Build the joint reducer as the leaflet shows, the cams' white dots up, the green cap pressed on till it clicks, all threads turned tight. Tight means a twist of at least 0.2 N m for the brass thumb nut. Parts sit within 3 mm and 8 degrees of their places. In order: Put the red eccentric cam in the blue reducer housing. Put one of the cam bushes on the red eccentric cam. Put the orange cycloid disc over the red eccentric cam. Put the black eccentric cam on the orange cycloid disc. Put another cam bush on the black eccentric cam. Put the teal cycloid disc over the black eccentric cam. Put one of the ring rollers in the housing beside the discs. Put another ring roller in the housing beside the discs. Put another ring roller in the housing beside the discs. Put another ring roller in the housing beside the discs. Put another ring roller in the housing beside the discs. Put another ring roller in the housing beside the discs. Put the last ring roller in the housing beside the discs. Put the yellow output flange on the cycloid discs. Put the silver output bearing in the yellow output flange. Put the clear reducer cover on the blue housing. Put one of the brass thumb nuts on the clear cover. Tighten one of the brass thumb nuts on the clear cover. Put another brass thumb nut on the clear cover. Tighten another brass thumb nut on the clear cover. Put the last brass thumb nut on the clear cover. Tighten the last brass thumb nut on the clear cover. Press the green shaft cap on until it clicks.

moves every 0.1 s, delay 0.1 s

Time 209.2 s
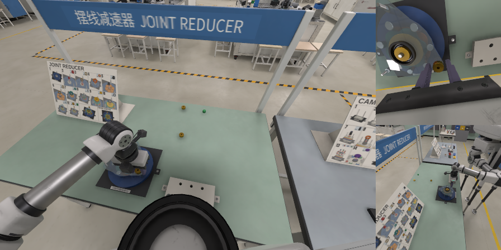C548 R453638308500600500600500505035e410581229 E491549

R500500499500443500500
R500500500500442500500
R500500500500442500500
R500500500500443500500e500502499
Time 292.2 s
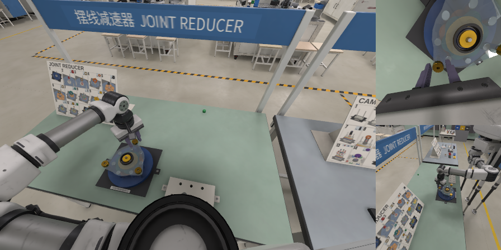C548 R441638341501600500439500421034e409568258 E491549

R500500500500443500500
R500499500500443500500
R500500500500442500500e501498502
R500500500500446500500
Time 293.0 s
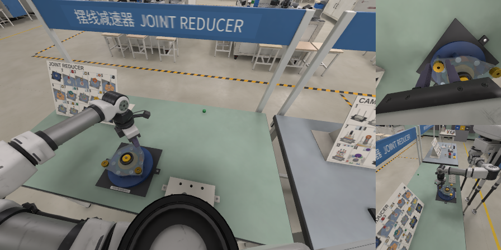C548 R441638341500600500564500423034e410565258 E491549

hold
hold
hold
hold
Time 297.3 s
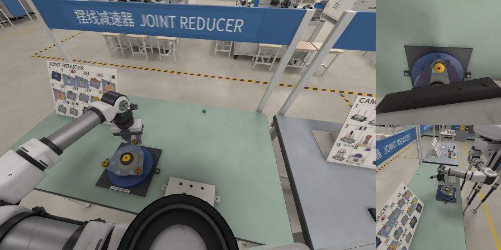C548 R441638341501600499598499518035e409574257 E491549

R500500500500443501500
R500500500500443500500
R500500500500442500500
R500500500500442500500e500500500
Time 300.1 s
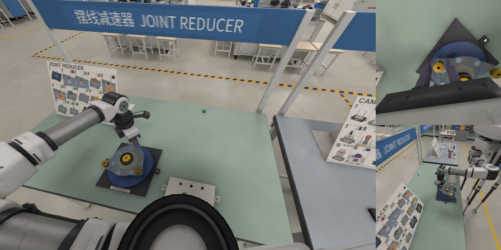C548 R441639341501600500564499423035e410565258 E491549

R500500500
hold
hold
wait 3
R500501501500522500500
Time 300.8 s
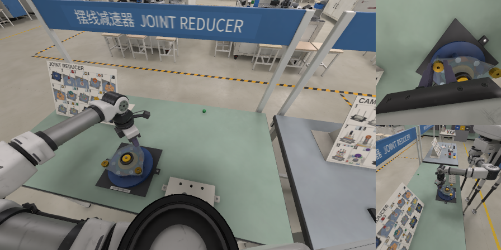C548 R441638341501600500564499423025e410565258 E491549

R500501501500544500500e499507500
R500501500500553500500
R500501500500554500500
R500501500500555500500
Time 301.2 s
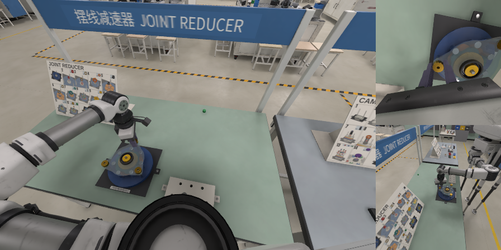C548 R441638341501600500501500400025e409567258 E491549

R500501500500554500500
R500501500500554500500
R500501500500554500500
R500501499500554500500
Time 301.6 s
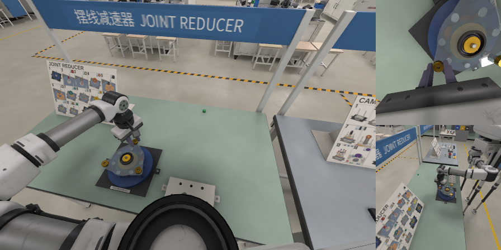C548 R441638341501600500430500429025e409568258 E491549

R500501499500554500500
R500501499500554500500e499507499
R500501499500554500500
R499501499500554500500
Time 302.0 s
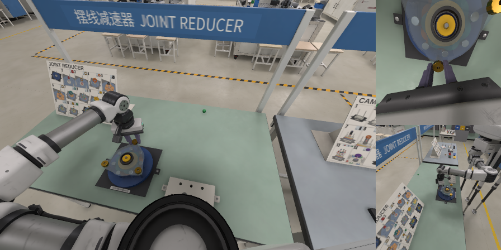C548 R441639341500600500400500500025e409571258 E491549

R499501499500554500500
R499501499500553500500
R499501499500553500500
R499501499500554500500
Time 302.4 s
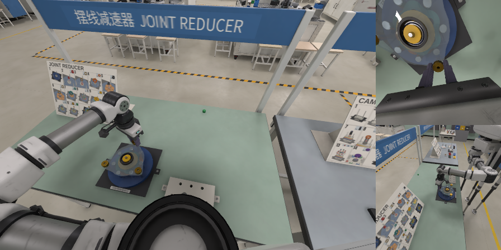C548 R441639341500600500422500563025e409571258 E491549

R498501499500554500500
R498501499500554500500e500506500
R498501499500553500500
R498501500500548500500
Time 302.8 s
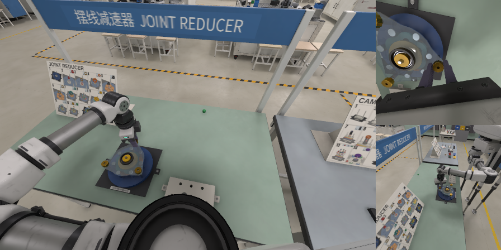C548 R441638341501600500489500599025e409572258 E491549

R498501500500543500500
R498501500500536500500
R498501500500529500500
R498501500500522501500
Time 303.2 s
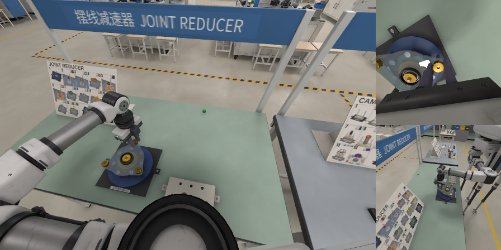C548 R441638341501600500550500587025e409573257 E491549

R499501500500517501500
R500501499500510500500
R500501499
hold
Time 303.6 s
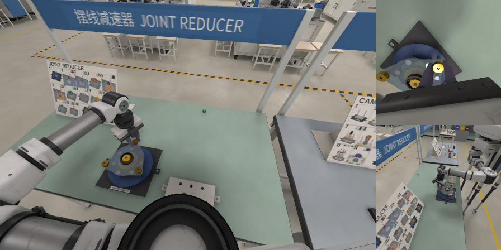C548 R441638341501600500563500578024e409573257 E491549

hold
R500501499500508500500
R500501499500516500500
R500501499500519500500
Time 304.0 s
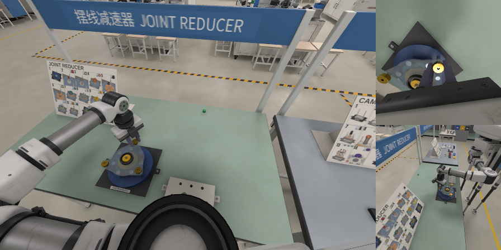C548 R441638341501600500569499573024e409573257 E491549

R500501499500518500500
R499501499500512500500
hold
R499501500499502500500
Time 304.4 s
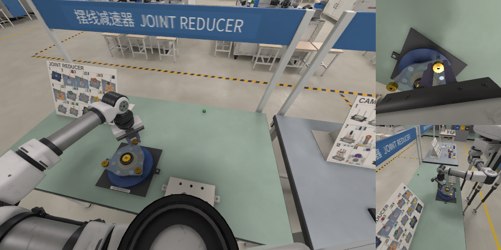C548 R441638341501600500582499558024e409573257 E491549

hold
hold
R500500500500500500500
hold
hold
hold
R500500500500500500510
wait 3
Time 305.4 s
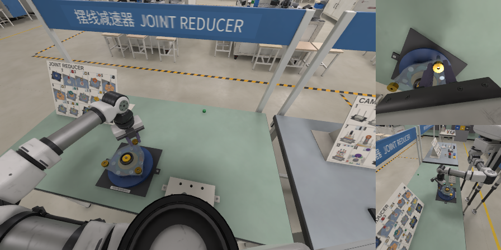C548 R441638341501600500582500557024e409573258 E491549

hold
hold
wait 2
R501491501
R503482502500501501500
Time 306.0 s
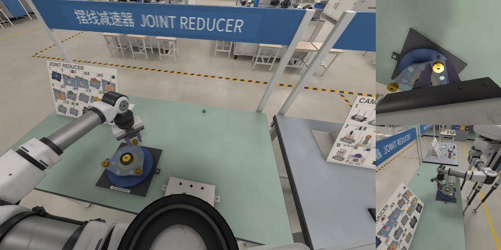C548 R441638341501600500582499557034e409573258 E491549

R508483506
R515490512500501500503
R526497522500502499500
R536501530500503500500
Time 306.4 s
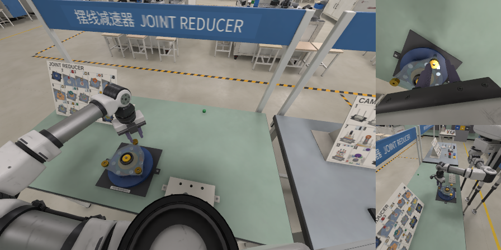C548 R446632345500600499583500556034e410570265 E491549

R541505534500504500500
R542507535500504500500
R541508534501504500500
R541508534501504500500
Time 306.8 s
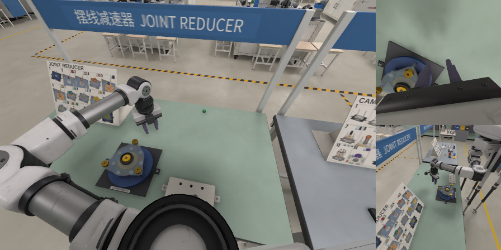C548 R463635359500600499586500551037e417571285 E491549

R541508534501503500500
R542508534500503500500
R542508534500504500500
R541508534501504500500
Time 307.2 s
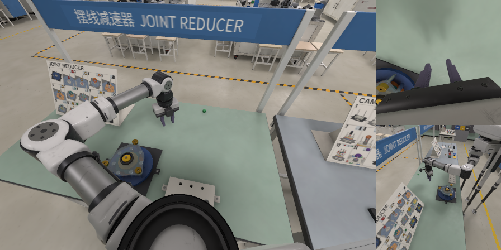C548 R480638374500600499588500547037e428573304 E491549

R541508534501504500500
R541508534501504500500
R542508534501503500500
R541508534501503500500
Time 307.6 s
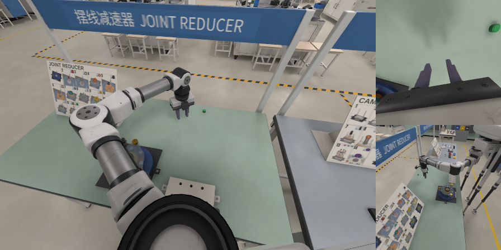C548 R495641386500600499591500542037e440575316 E491549

R541507535501504499500
R541507535501504499500
R542508534501504500500
R540508532501503500500
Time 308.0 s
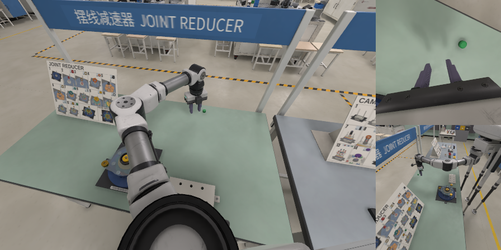C548 R514645403500600499593500537037e465579331 E491549

R530509525501503500500
R519510517
R508507509
hold
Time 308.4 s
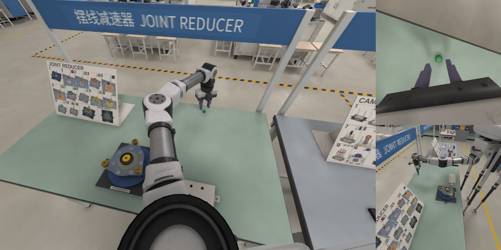C548 R525649411500600499594500533037e478581336 E491549

hold
hold
R500500500
hold
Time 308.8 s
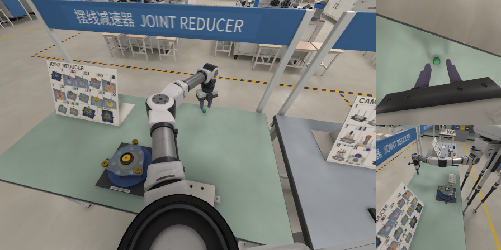C548 R526649412500600500594500534037e479581336 E491549

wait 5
R499500500
hold
hold
hold
R498507499
R496513498
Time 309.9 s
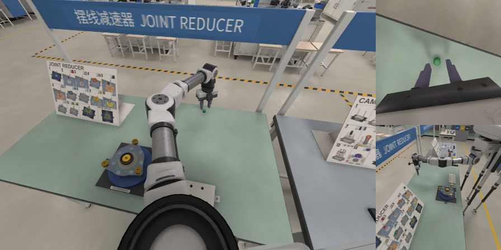C548 R525650412500600500594500534037e478582336 E491549

R496516498
R499514499
R500509500
hold
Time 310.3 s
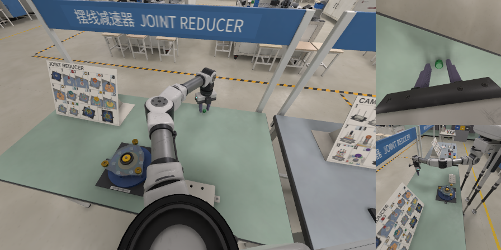C548 R524655412500600500594500534037e477584335 E491549

hold
R500500500500500500463
hold
hold
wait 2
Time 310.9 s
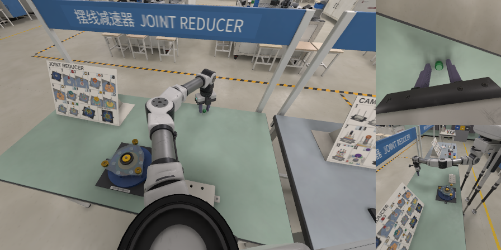C548 R524656412500600500594500534032e478585335 E491549

hold
hold
hold
R498493497
R494486493
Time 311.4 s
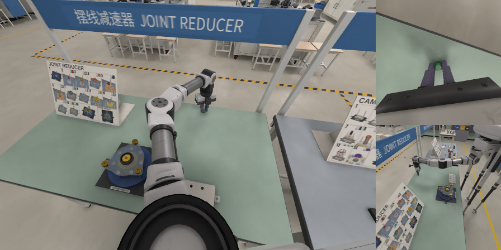C548 R524655411500600500594500534019e477584335 E491549

R484485484500499500500
R474489475
R467491468499498500500
R463491463499498500500e448496476
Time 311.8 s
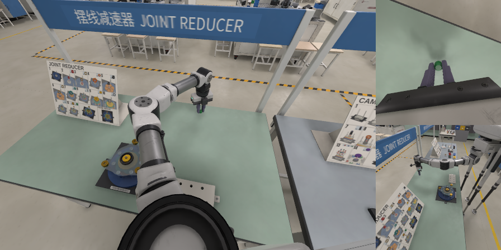C548 R515650402500600500594500535019e461580330 E491549

R462491461499498500500
R461491461499497500500
R462491461
R462491461499498500500
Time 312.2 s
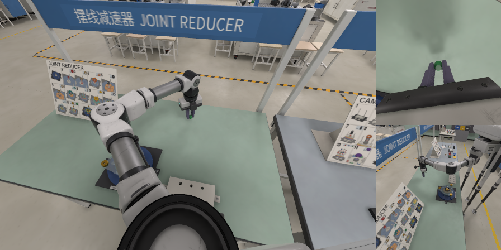C548 R499645386500600501592500538019e441577317 E491549

R462491461499498500500
R461491462499498500500
R461491462499498500500
R462491461499497500500
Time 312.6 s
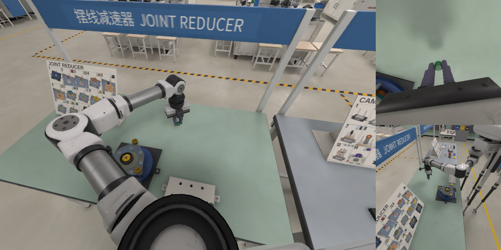C548 R485642372500600500592500540019e429575305 E491549

R462491461
R462491462499498500500
R462490462499498500500
R462490461500497500500
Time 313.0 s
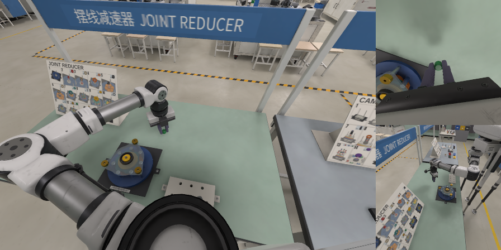C548 R468637353500600500590500544019e415571281 E491549

R462491461
R462491462499498500500e487498447
R462491462499498500500
R463491462499498500500
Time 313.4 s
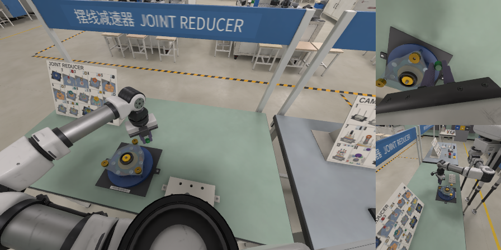C548 R452633337501600500588499547019e409570257 E491549

R464492463499498500500
R466494466499498500500
R475500475
R485506484500499501500
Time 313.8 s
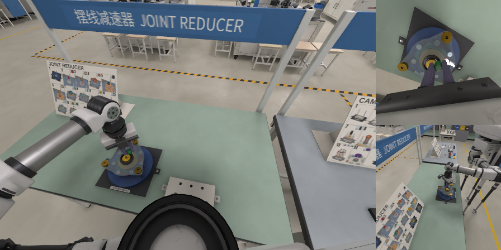C548 R439631324501600500587499549019e409569241 E491549

R493506493
hold
hold
hold
hold
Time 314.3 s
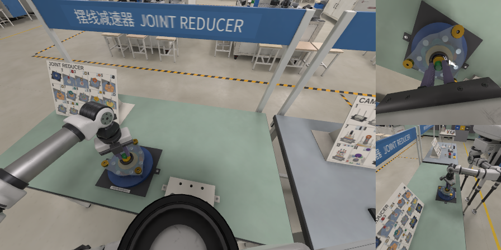C548 R437632321500600500587500549019e409569236 E491549

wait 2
R501501500500500499500
R501502501
R501503501
R501504501
R501505500
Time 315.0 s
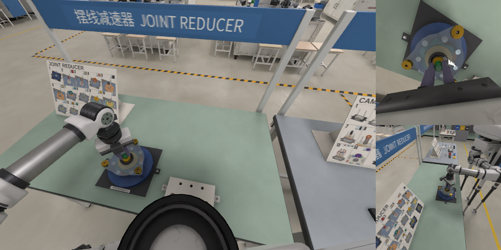C548 R437634322501600500587499549019e409570236 E491549

R500506500
R500506500
R500506500
R500507500
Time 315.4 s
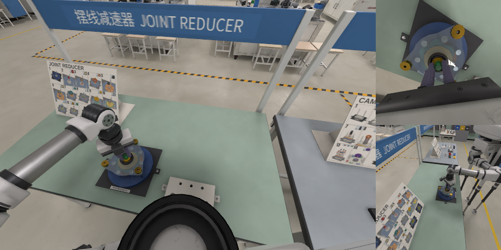C548 R437635322501600500587499549019e409571236 E491549

hold
hold
R500503501
R500500501
R500499501
hold
hold
R500500500
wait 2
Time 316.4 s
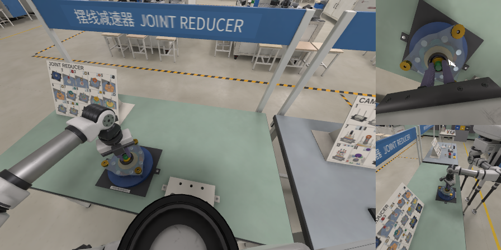C548 R437635321501600500587500549019e409570236 E491549

hold
R500500500500500500510
R500500500500500500509
hold
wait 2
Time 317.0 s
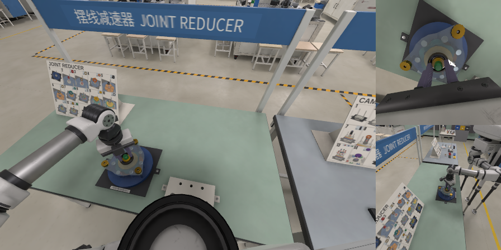C548 R437635321500600500587500549028e409570236 E491549

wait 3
R501488499
R504477497499500500540
R510469489499500500540
R516467480500500500540
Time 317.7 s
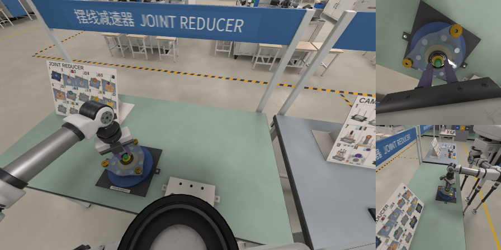C548 R438630321500600500587500549028e410568235 E491549

R521465473500500500540
R524464471500500500540
R522469474500500500531
R517476479
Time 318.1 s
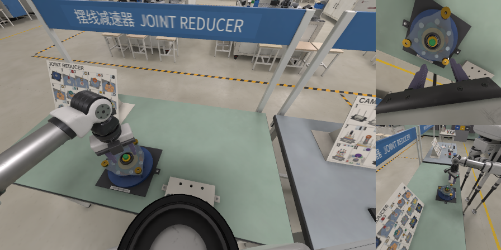C548 R447614310500600500587500549068e413559226 E491549

R509486488
hold
hold
hold
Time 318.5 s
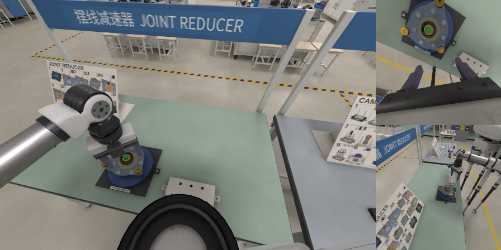C548 R451609305500600500587500549080e414557223 E491549

hold
hold
hold
hold
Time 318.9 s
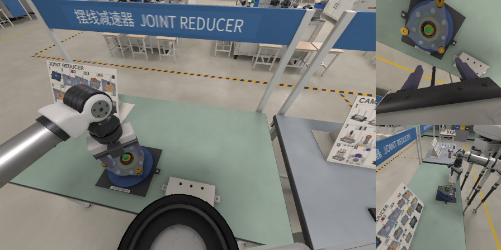C548 R451609305500600500587500549080e414557223 E491549

hold
hold
hold
hold
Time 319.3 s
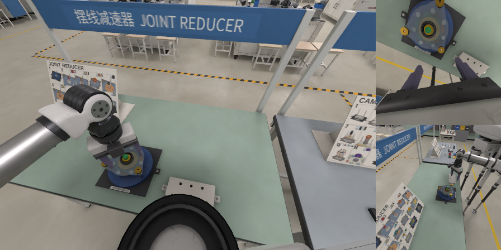C548 R450609305500600500587500549080e414557223 E491549

done
